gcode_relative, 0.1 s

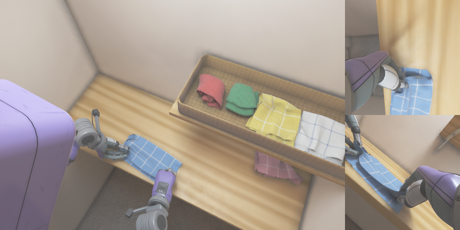R 382 -35 822, 38 8 -92, 90 20 39, 0, tips 15 42 124, 21 56 125, 3 51 125, -13 48 122. L 415 159 828, 41 -66 -63, 34 -53 78, 0, tips 15 -41 125, 21 -51 126, 4 -49 125, -13 -47 122. Base. Camera 183 -213 1748, 42 26 -87, 44 -90 -5

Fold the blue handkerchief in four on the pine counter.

T2 G91 G1 X0.5 Y-0.7 Z0.5
T2 M100 (thumb) -0.5 5.0 1.0
T2 M100 (index) 0.5 -4.6 1.0
T2 M100 (middle) -0.1 -3.0 0.5
T2 M100 (ring) 0.0 -3.1 0.0
